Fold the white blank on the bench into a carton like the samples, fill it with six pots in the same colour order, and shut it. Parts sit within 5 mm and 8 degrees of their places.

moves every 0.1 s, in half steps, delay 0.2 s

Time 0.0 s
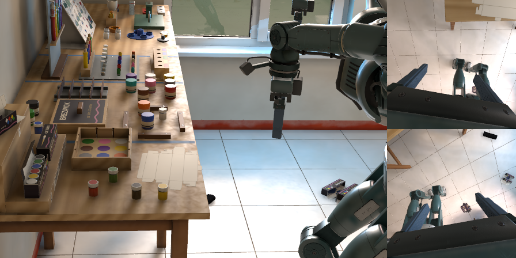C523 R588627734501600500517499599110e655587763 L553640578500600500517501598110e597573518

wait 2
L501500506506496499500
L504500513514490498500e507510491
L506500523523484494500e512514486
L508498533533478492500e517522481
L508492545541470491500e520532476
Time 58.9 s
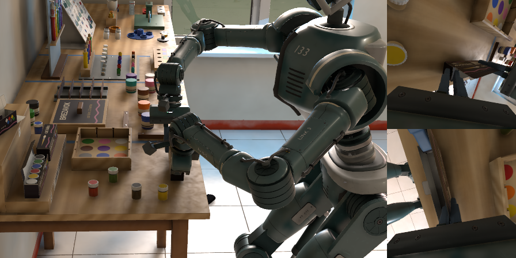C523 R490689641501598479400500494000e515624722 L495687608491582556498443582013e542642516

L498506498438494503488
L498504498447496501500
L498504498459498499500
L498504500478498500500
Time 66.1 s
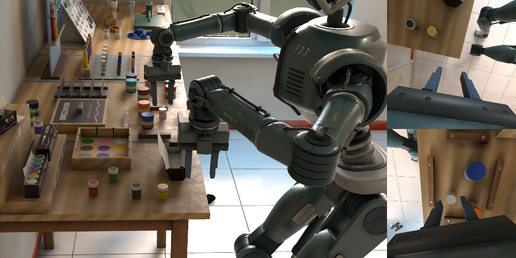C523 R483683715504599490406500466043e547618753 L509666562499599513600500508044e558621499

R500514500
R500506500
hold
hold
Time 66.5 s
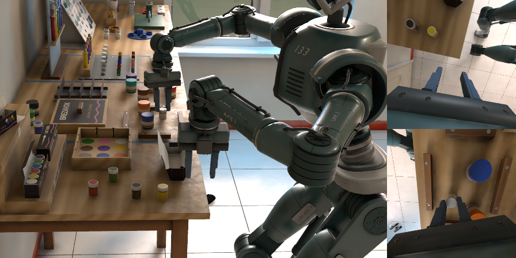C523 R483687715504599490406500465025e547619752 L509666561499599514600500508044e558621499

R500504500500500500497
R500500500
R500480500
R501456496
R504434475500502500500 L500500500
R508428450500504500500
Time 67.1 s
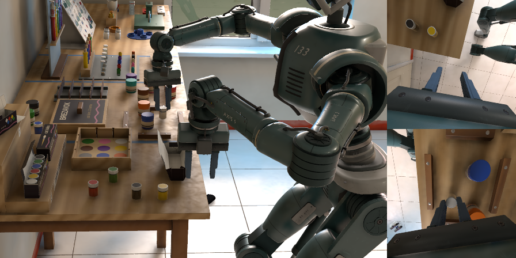C523 R483685715504599490406500465025e547619753 L509666562499599513600500508044e558621499

R507438426500506500500
R511456409500508500500e465484484
R514472402500508500500
R513476398500508500500
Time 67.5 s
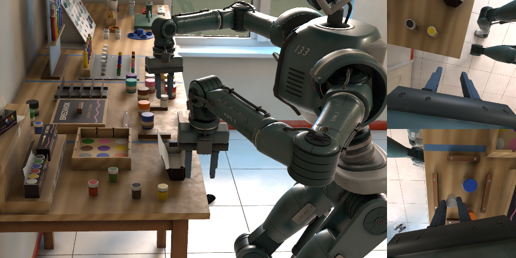C523 R484672703503599490405500469025e545616752 L509666562499599513600500508044e558621499

R513484398500508498500
R513488396498508498500
R513490396498508500500
R513492396500508500500e440496447
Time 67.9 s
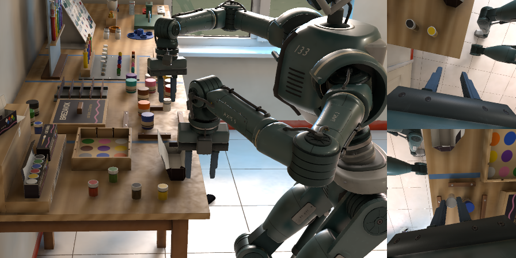C523 R486668685503600491404500474025e535614746 L509666562499599513600500508044e558621499

R513496396500508500500e443492441
R513500398500508500500e445492439
R513502398498508498500
R513504398498508498500
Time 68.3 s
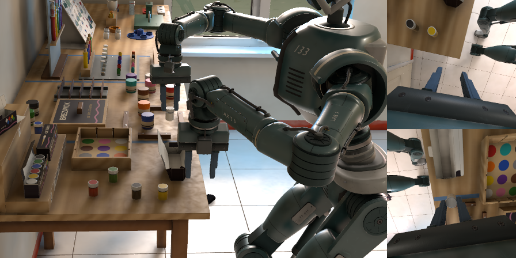C523 R489666660502600490402500480025e523614735 L509666562499599513600500508044e558621499

R513508398500508500500
R513510396500508500500
R513514396500508500500
R513520400500508500500e467502412
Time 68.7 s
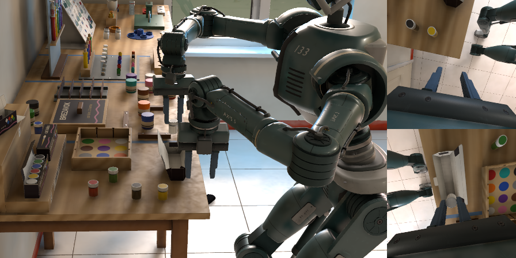C523 R492667639501600490401500486025e512614719 L509666562499599513600500508044e558621499

R512532405498508500500
R508540417498506500500
R506530452
R503512483500502500500
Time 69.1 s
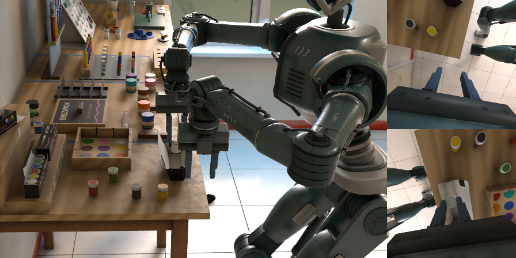C523 R495673618501599490400500492025e505615700 L509666561499599513600500508044e558621499

hold
hold
hold
hold
R498498500
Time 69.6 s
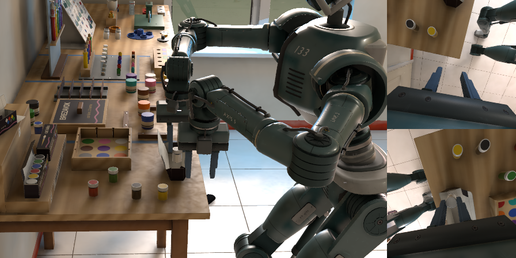C523 R495675614501599490400500493025e504617694 L509666562499599514600500508044e558621499

hold
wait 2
R498508500
R496520499
R497536496
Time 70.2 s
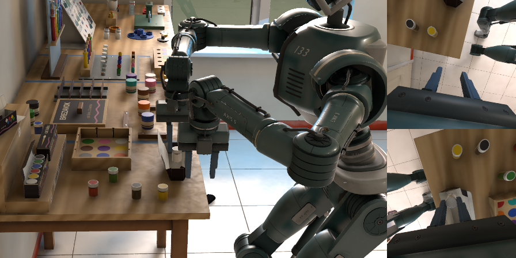C523 R495675614501599490400500493025e504617694 L509666562499599514600500508044e558621499

R500546498
R500544500
R500532500
R499518496
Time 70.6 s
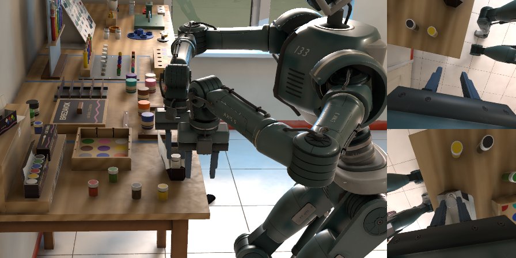C523 R495680614501599490400500493025e504621694 L509666562499599514600500508044e558621499

R501508494
R499506496
R500506498500500500506
hold
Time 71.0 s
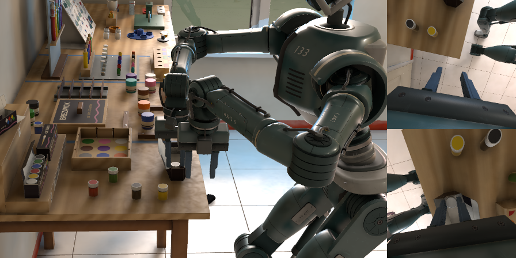C523 R494686614501599490400500493025e504624693 L509666562499599514600500508044e558621499

hold
hold
R500494500
R500476502
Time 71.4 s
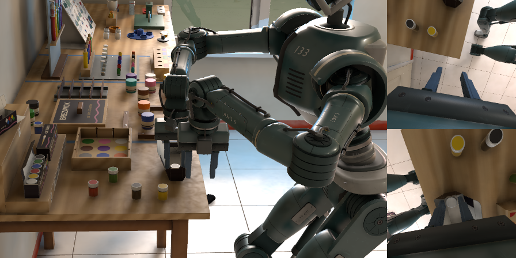C523 R494687613501599490400500493031e504624693 L509666562499599514600500508044e558621499

R501456506 L496496503e494492503
R502436526 L476470514e472484513
R503426552498500500503 L451444531
R502440581 L429446545498498500500
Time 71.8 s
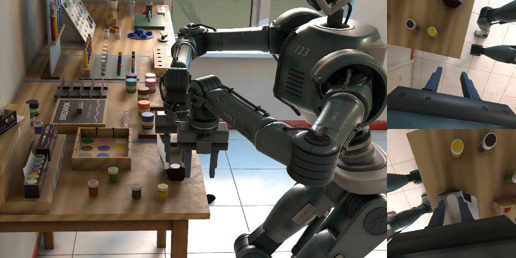C523 R495681614501599490400500493031e504622693 L508665562499599514600500508044e558621499

R505458597498500500503e526474593 L416468555496498499500
R506472605 L408494556
R506478606 L409512558498500500500
R505484609 L414532555498500502500
